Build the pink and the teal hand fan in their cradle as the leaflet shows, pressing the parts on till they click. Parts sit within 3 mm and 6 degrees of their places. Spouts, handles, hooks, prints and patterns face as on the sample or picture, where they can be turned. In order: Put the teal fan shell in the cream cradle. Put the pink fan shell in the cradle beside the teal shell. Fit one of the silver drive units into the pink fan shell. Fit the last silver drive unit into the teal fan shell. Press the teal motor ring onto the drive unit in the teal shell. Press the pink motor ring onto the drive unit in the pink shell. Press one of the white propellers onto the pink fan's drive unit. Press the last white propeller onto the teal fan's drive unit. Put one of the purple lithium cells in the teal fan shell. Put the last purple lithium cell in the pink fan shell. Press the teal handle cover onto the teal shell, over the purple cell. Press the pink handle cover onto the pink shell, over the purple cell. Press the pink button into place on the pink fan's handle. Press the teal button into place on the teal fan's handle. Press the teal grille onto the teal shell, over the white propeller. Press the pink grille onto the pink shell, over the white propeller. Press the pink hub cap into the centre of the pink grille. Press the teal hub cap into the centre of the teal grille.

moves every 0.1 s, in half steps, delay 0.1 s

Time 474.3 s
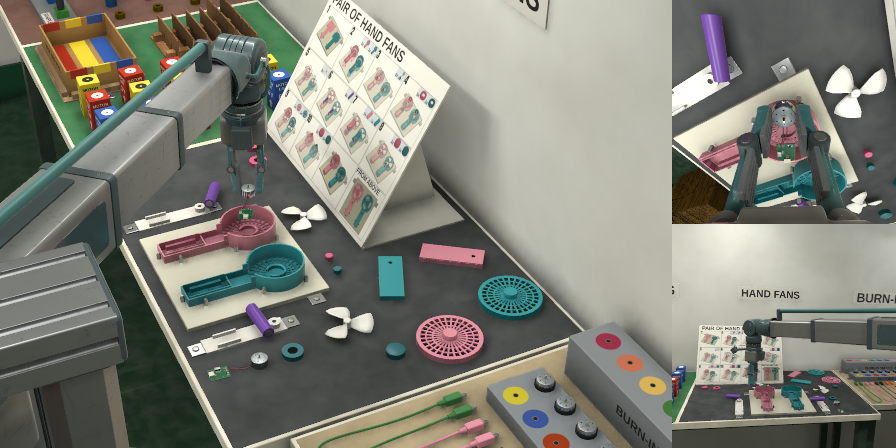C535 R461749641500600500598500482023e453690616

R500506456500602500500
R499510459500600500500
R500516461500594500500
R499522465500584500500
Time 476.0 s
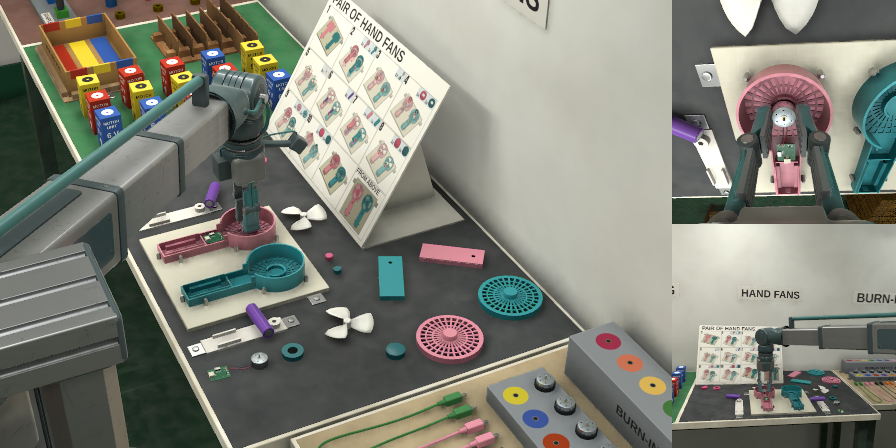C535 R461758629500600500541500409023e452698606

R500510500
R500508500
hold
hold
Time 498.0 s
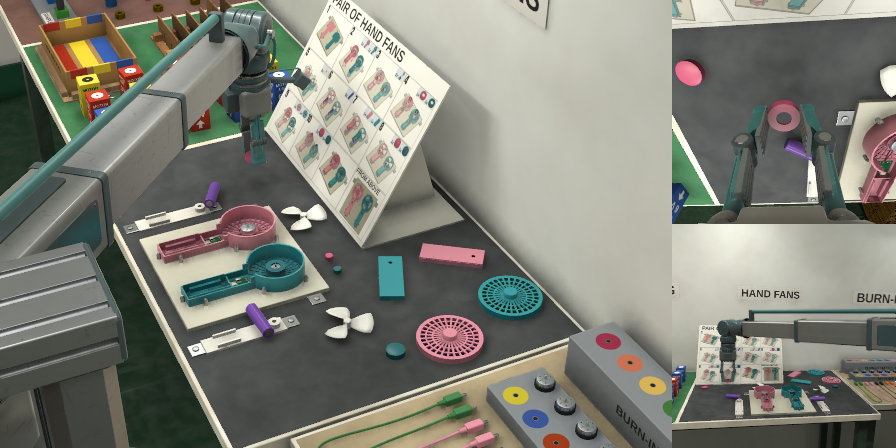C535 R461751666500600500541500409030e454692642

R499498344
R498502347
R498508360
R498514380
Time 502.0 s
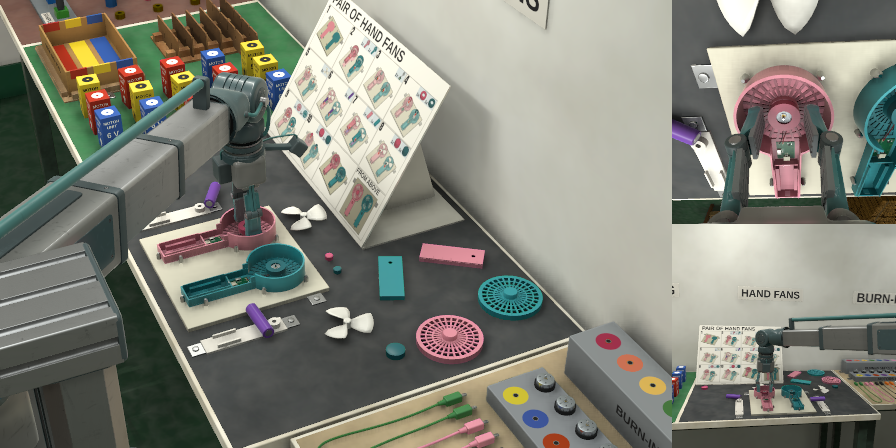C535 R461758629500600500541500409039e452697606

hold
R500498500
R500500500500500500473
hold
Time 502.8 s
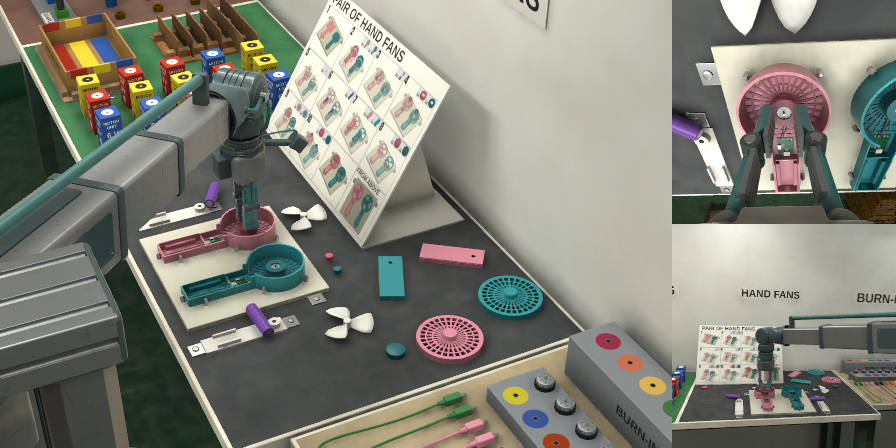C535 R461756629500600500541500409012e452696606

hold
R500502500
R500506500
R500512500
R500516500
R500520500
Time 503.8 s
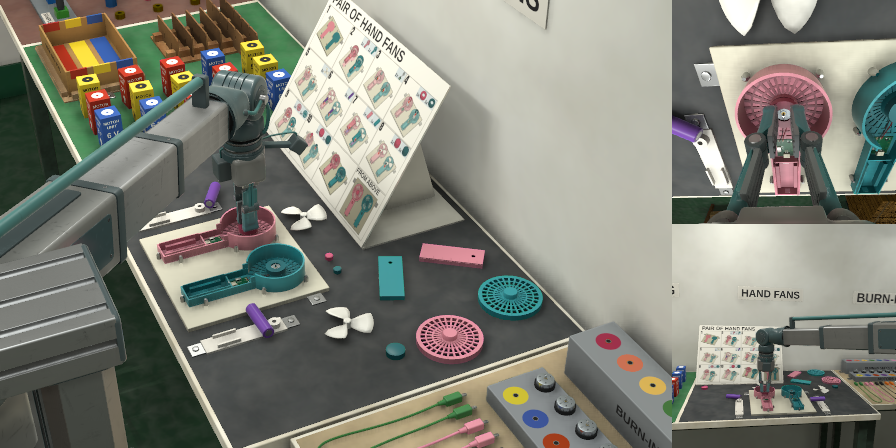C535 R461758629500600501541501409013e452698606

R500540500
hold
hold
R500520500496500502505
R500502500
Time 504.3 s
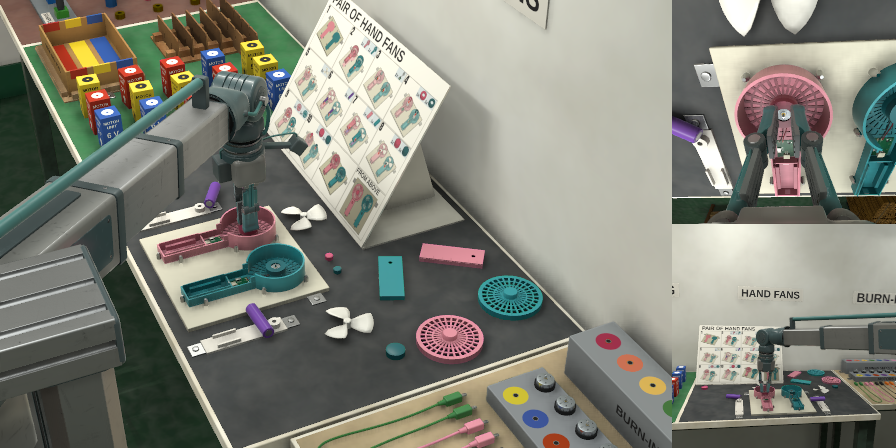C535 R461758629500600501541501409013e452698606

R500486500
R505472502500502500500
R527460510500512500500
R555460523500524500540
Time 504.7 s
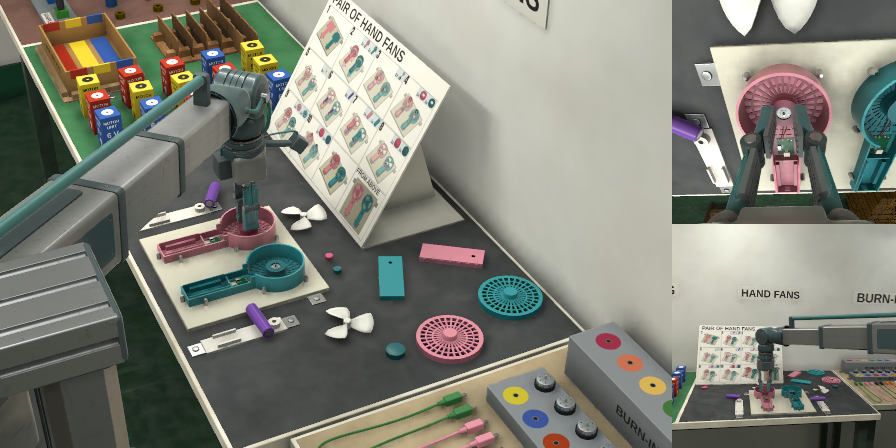C535 R461755629500600500541500409018e453694606

R586474540500536500540
R605492547500544500540
R602514546500544500539
R587532537499538498500
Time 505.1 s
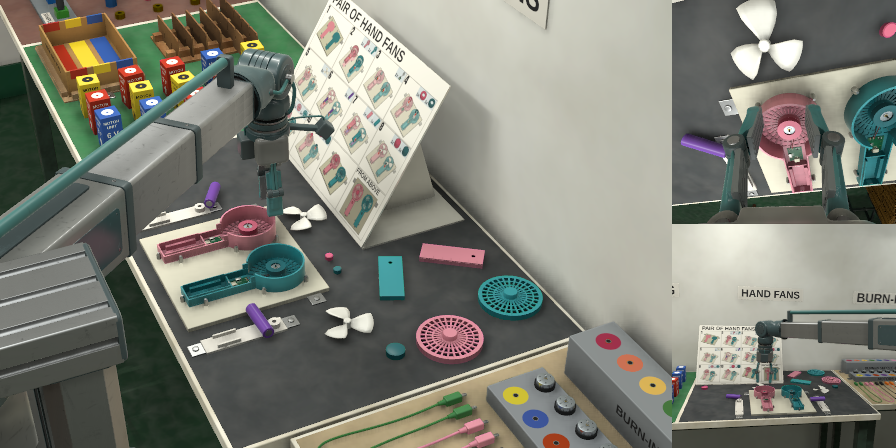C535 R475751635499600500521500402055e468692613

R557540524499524498500
R533538514499514498500
R513526505
hold
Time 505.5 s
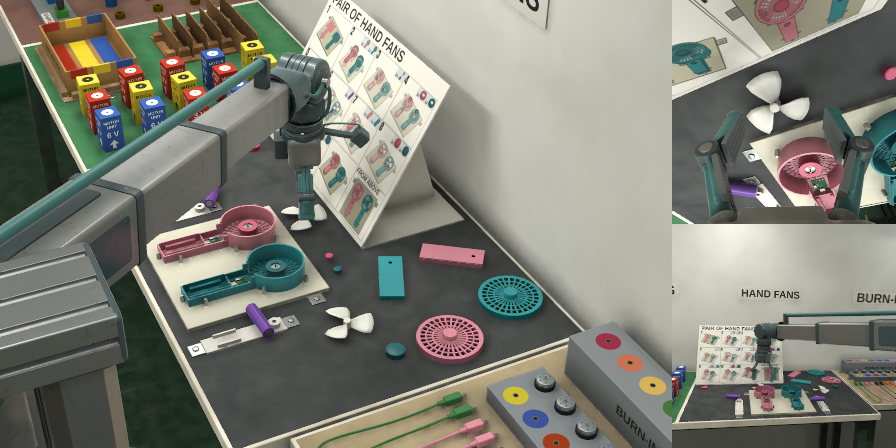C535 R485757640500600500507500400074e474698617

hold
hold
hold
R500510500
R500520500
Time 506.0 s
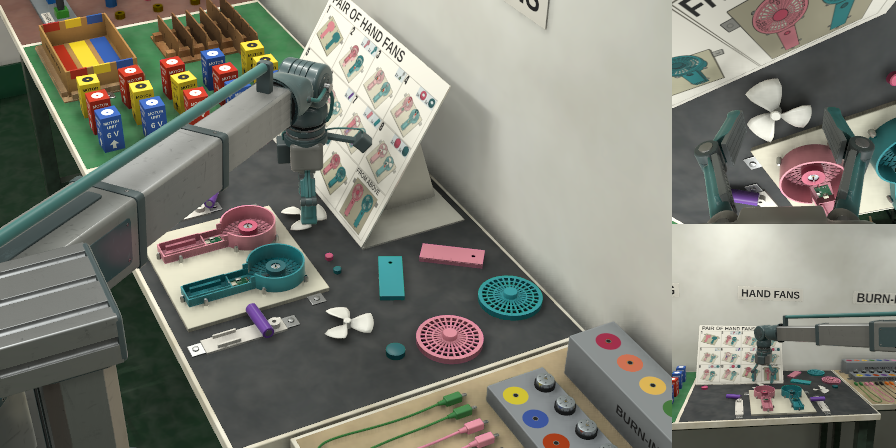C535 R485758640500600500506500400074e474698617

R500528500
R500530500
R498524501
R500518500
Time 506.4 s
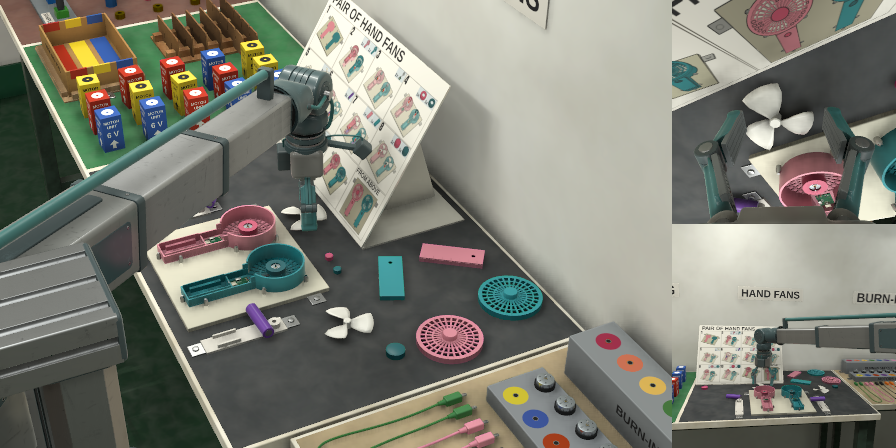C535 R485763640500600500506500400074e474702617

R500512500
hold
hold
R500502500501500502480
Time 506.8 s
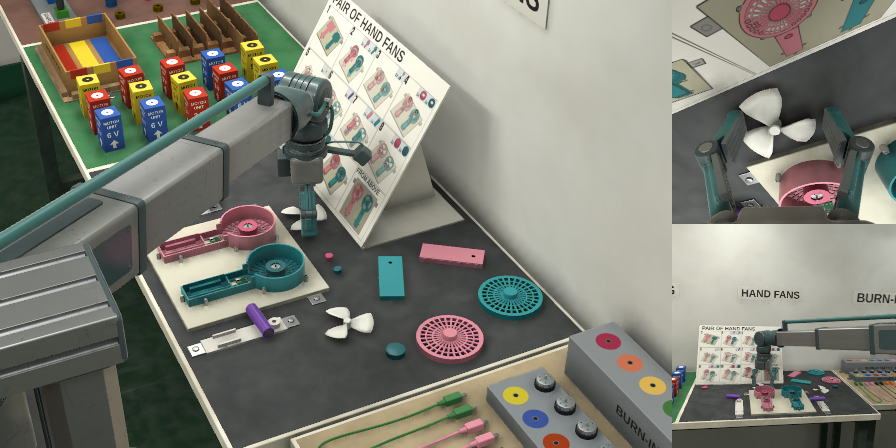C535 R485765640500600500506500400074e474704617

hold
hold
hold
hold
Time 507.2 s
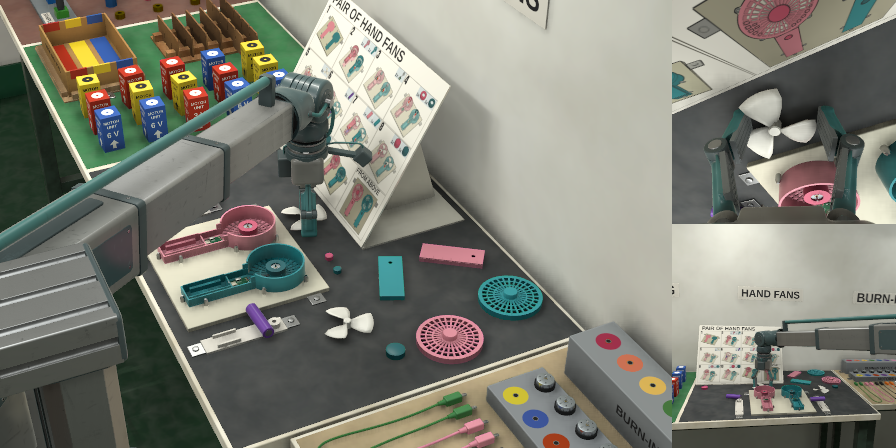C535 R485765640499600500506500400061e475704617

hold
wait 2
R500484500
R497464499500504500500
R484444494500524500500
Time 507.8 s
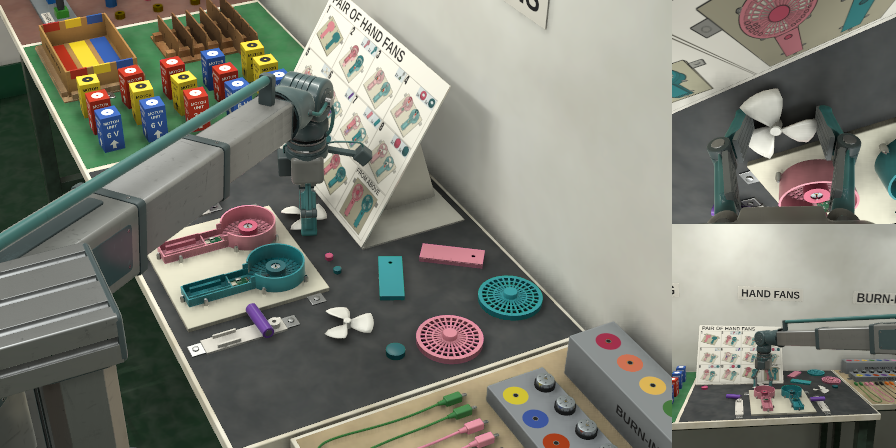C535 R485762640499600500506500400060e475702617

R469436486499546498500
R452444478499572498500
R441460472500588500500
R435476468500598500500
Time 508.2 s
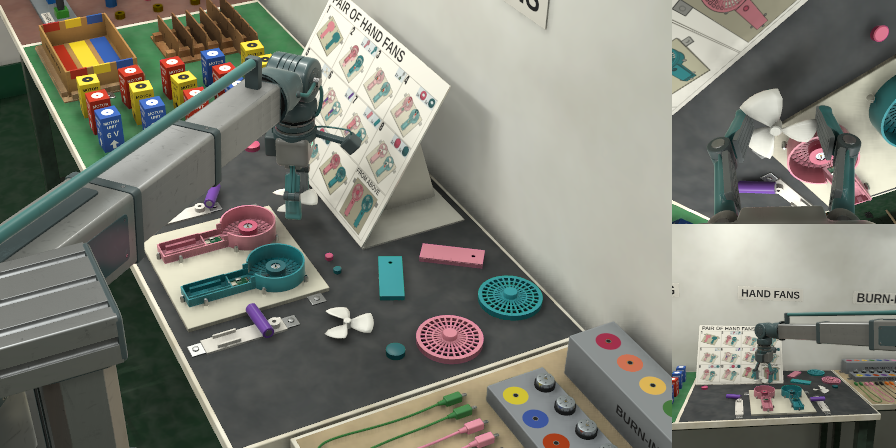C535 R478753637500600500471500404060e468693614

R434488466500600500500
R434496466500602500500
R435500468500600500500
R440506470500594500500
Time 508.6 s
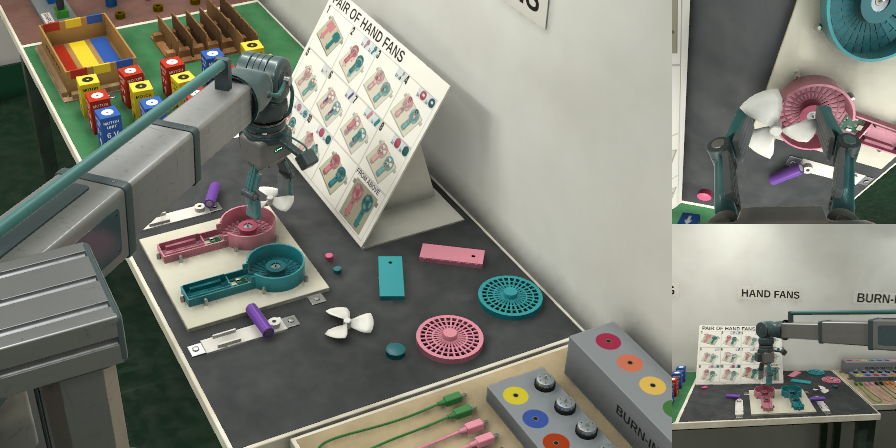C535 R467751631500600500423500437060e458692608

R447512476500582500500
R460520481500562500500
R474524488501540502500
R488518492501522502500
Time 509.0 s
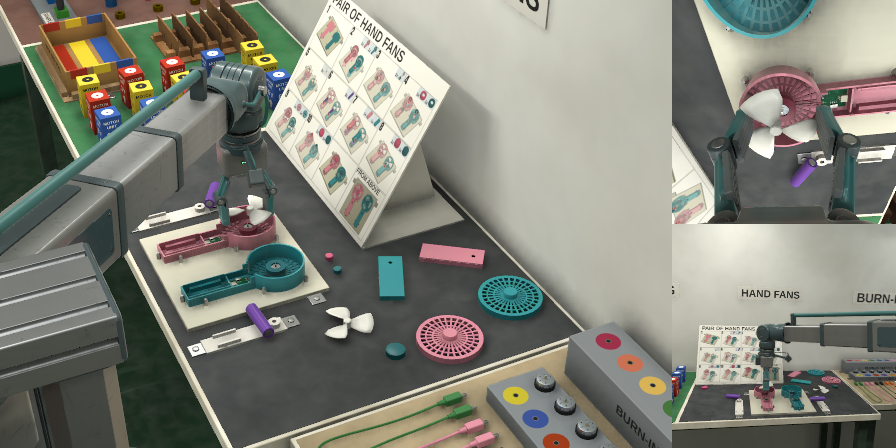C535 R460754627500600500404500472060e451694604

R495510498
hold
hold
hold
R500504500
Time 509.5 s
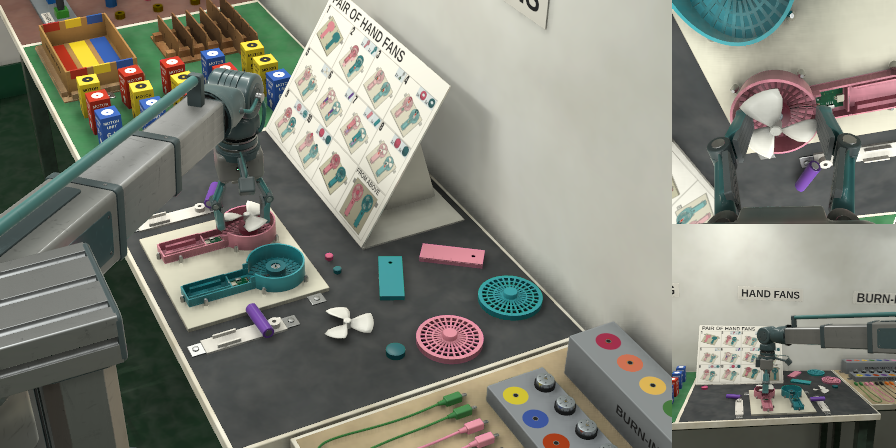C535 R459755627500600500403500476060e451695603

R500508500502500499500
R500510500
R500512500
R500512500
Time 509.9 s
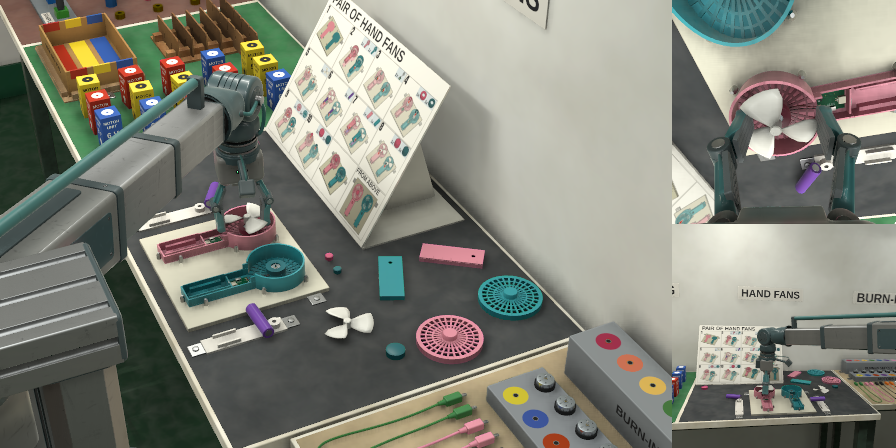C535 R459757627500600501403500476060e451697603

R500512500
R500510500
R500510500
R500510500
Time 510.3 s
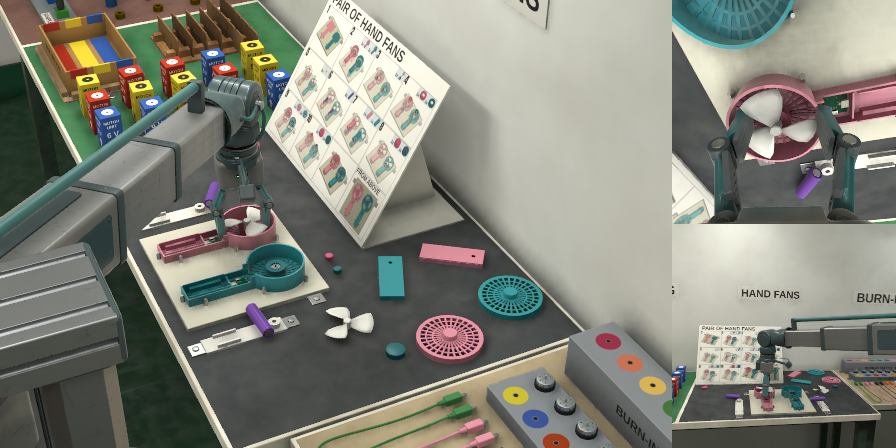C535 R459759627500600501403500476060e451698603

R500514500
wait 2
R498506501
R498502501
R500500500
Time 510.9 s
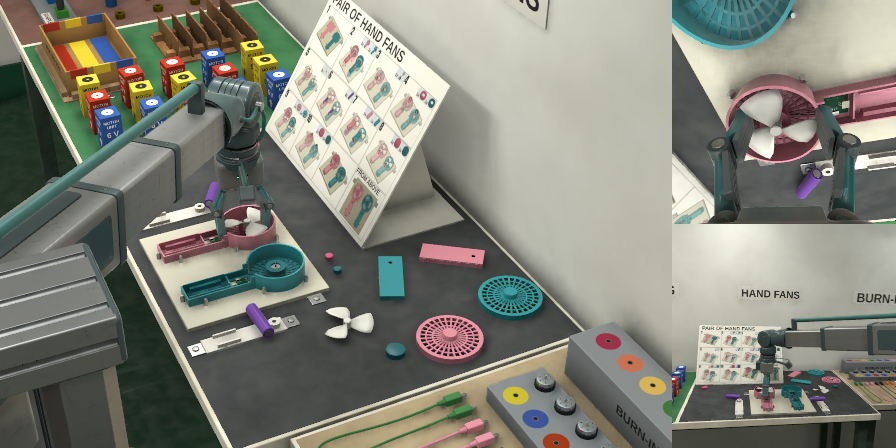C535 R459759627500600501403501476060e451698603

R500500500498500501510
R500502500500500500507
hold
R500500500
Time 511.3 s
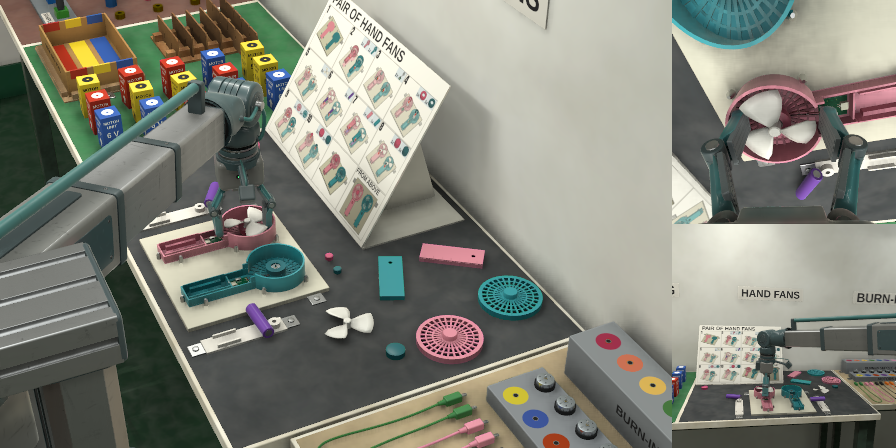C535 R459759627500600501403500476067e451698603

hold
hold
R500480500
R503462497
R515444480500492500500
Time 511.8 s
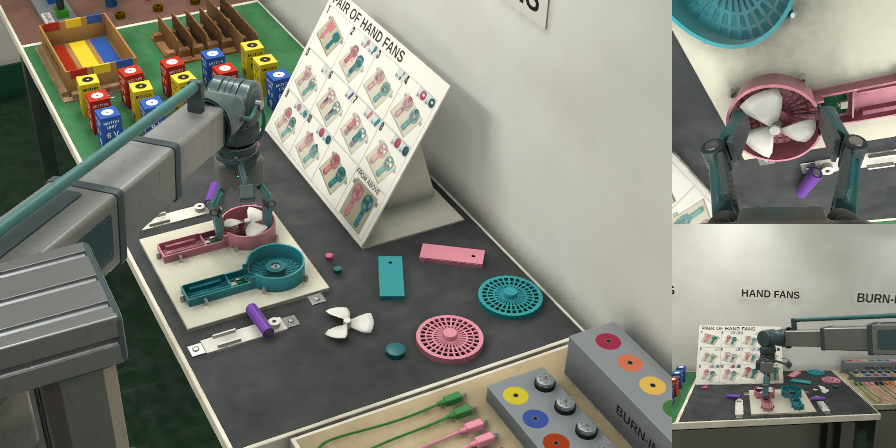C535 R459756627500600501403501476067e451696603

R533442456498480501506
R558458421498462501500
R579476393500450500500
R590494375500442500500
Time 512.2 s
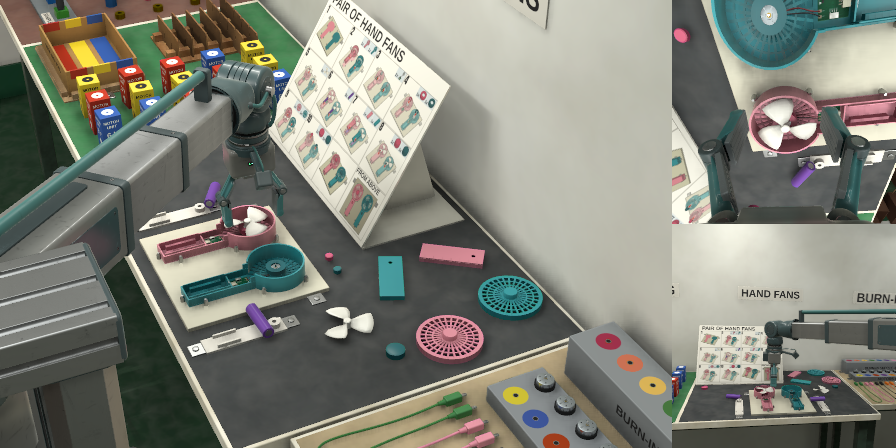C535 R467749616500600501409500459073e457689593

R595498371500438500500
R597500370499438498500
R597500370499436498500
R597502370499436498500
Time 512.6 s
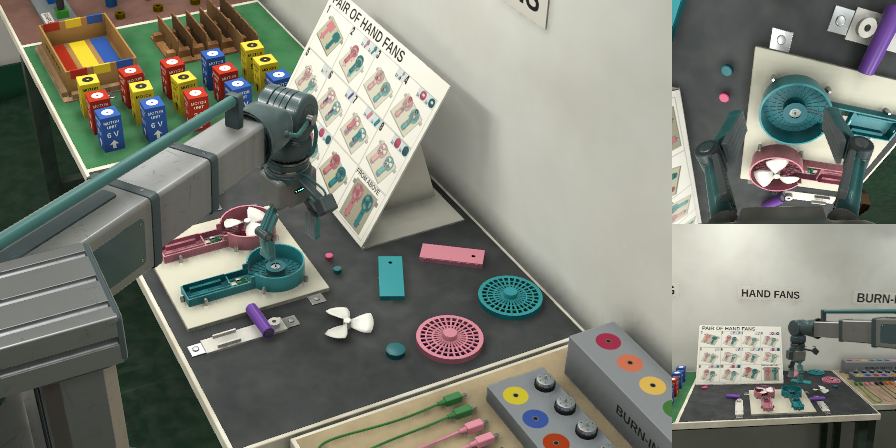C535 R483748594500600501429501430073e471689572

R593508372497438499500
R584524385497446499500
R569542405497454499500
R546552437499470498500
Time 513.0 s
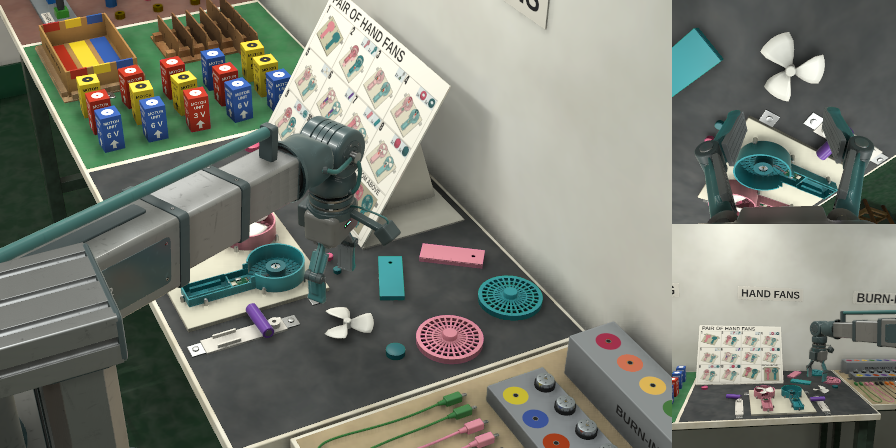C535 R498752574500600500456500410073e482692555

R526550466499482498500
R511534486
hold
hold
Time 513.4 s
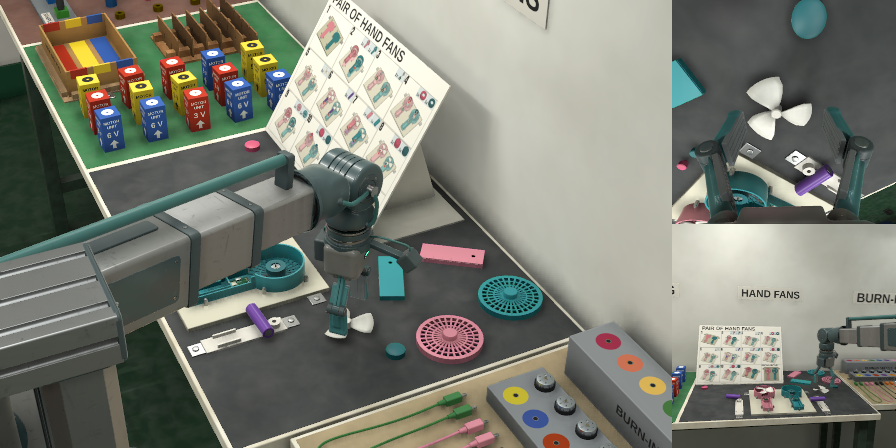C535 R501758570500600500463500407073e485697551

hold
hold
R500510500
R500518500
R500526500
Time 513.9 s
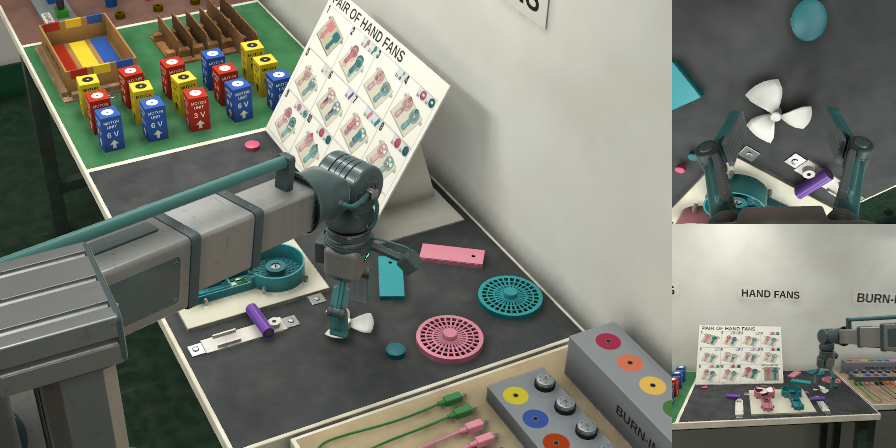C535 R501760570500600500463500407073e485698551

R501528502
R500524500
R500520500
R500512500
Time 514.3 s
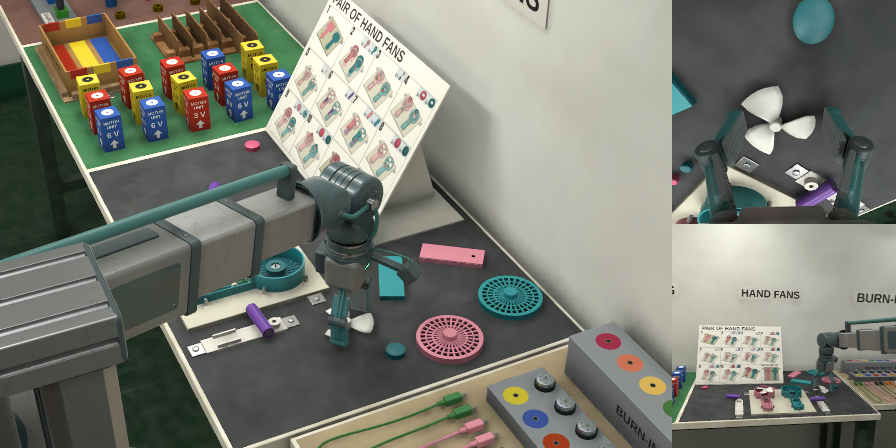C535 R501764570500600500463500407073e485702551

hold
R500502500
R500502500500500500481
hold
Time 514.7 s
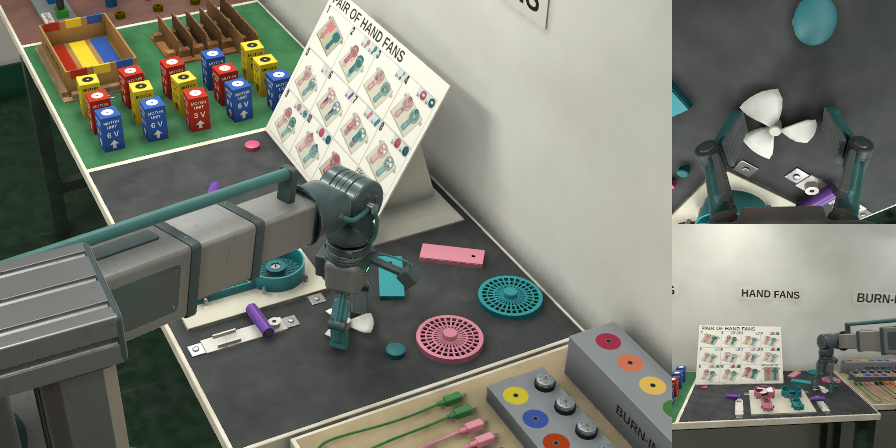C535 R501765570500600500463500407073e485703551

R500500500
hold
hold
hold
R500500500500500500493
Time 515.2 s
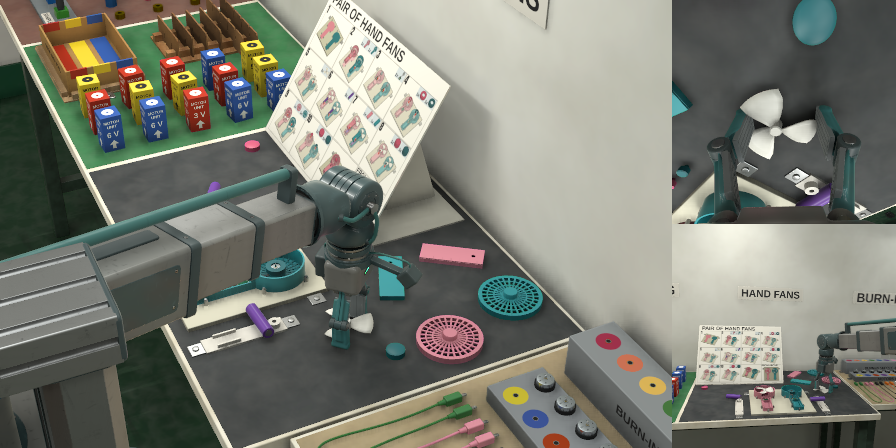C535 R501765570500600500463500407060e485703551

R500500500500500500504
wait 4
R498486501500502500500
R495468504500504500500
R481446520500518500500
R462436537500534500500
R437444564500556500500
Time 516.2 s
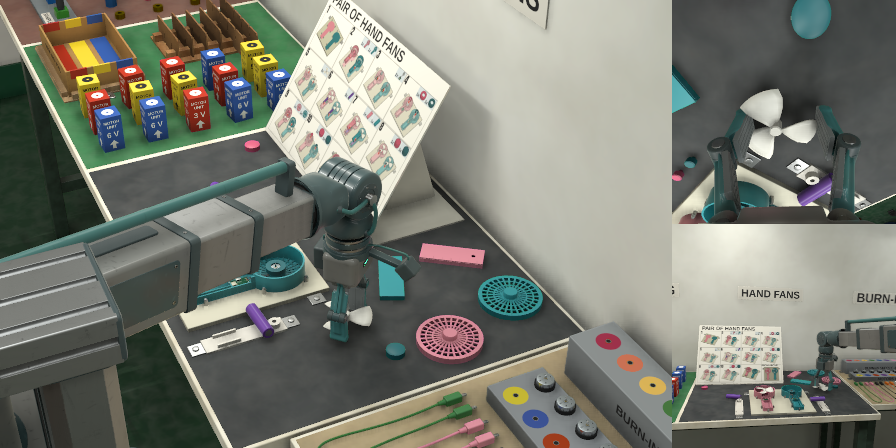C535 R500759571500600500458500409060e483696554

R416460585500576500500
R402480598500588500500
R397492602501592502500
R405500594503586501500
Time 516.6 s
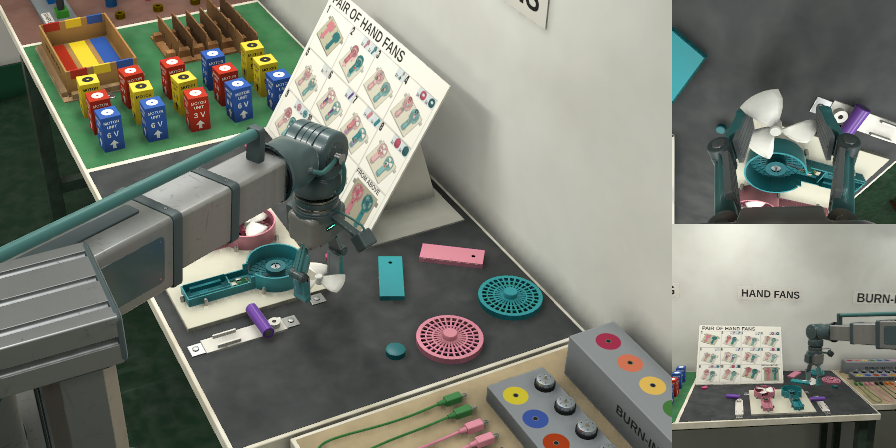C535 R486752585501600499424500435060e470692567

R417506582503576501500
R441514558501554502500
R464522536501534502500
R482518519500518500500
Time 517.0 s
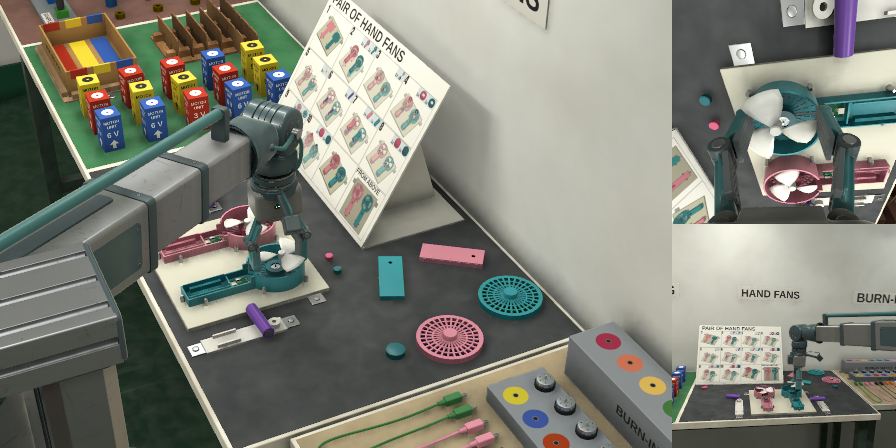C535 R473753598500600500404500471060e461694577

hold
R498502501500502500500
hold
hold
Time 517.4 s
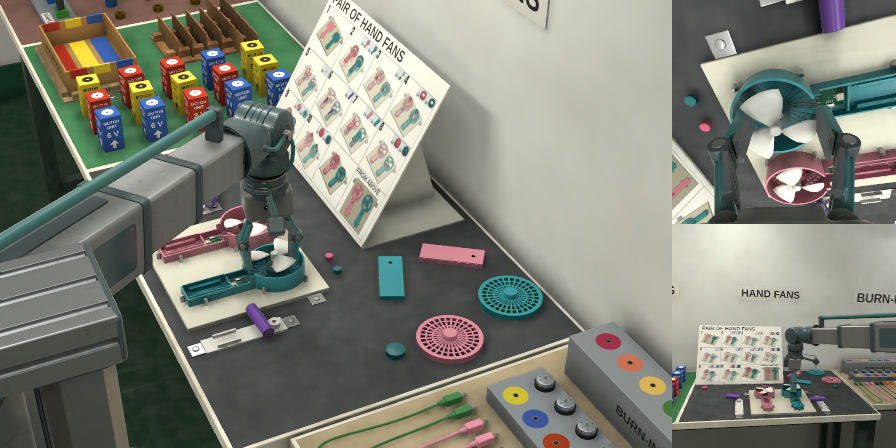C535 R471755600500600500403500476060e460695578

R500500500
R500502500
R502506499501498497500
R502510499
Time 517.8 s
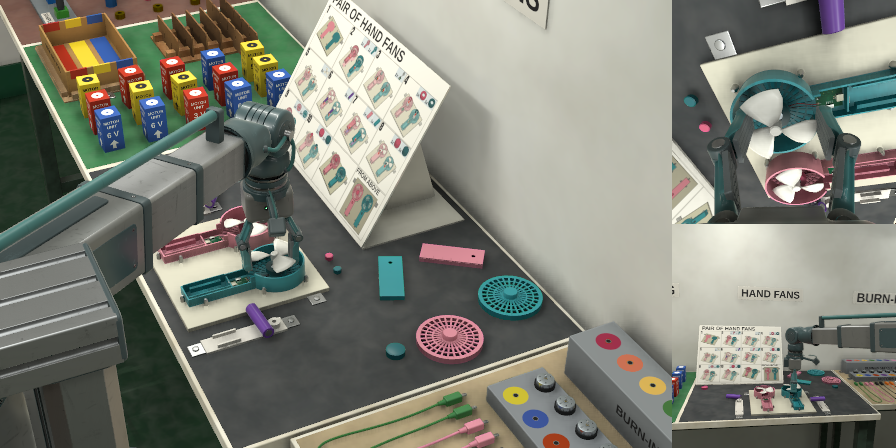C535 R471756600500600500403500476060e460695578

R501512497
R500512500
R500512500
R500512500
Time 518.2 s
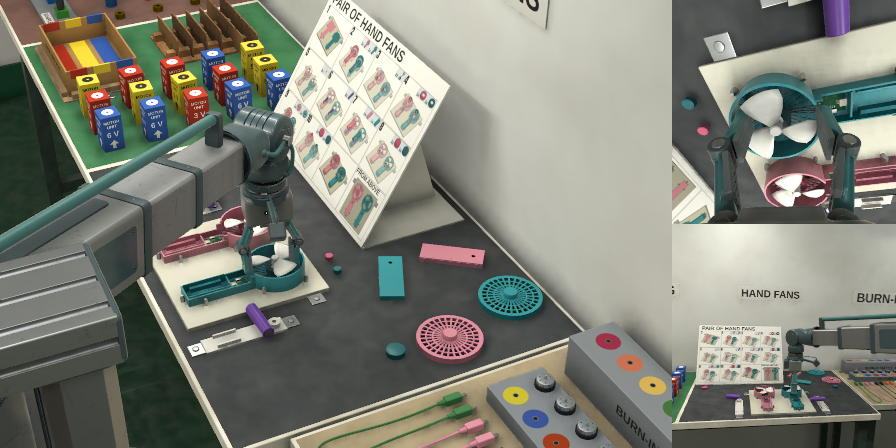C535 R472758599501600500403501475060e460697577

R500512500
R500512500
R500512500
R500512500
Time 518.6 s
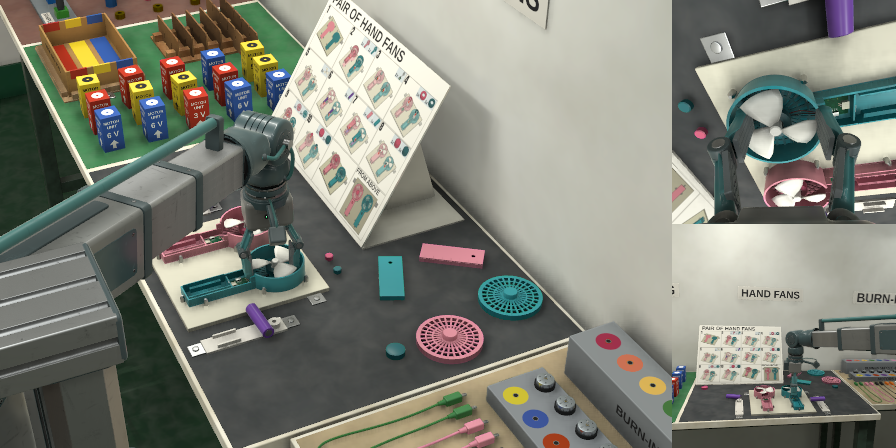C535 R472759599501600501403501475060e460698577

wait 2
R500506500
R500502500
R500500500
R500500500500500500510
R500500500500500500507
hold
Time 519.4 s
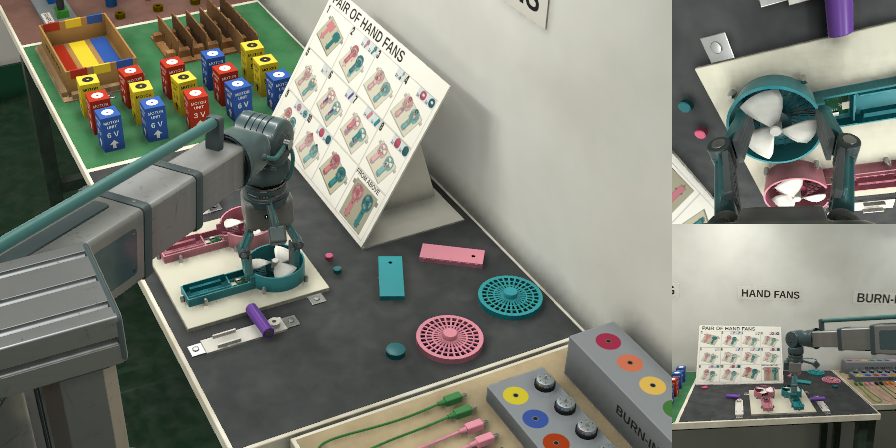C535 R472759599501600500403501475060e460698577

hold
hold
hold
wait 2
R500482500
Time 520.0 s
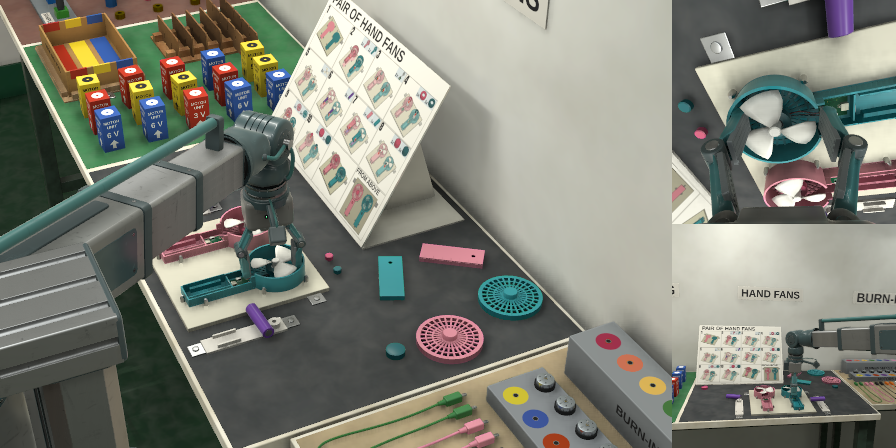C535 R472759599501600500403501475067e460698577

R499464498500496500500
R498452486500476500500
R496452473500450500509
R494466459500422500500
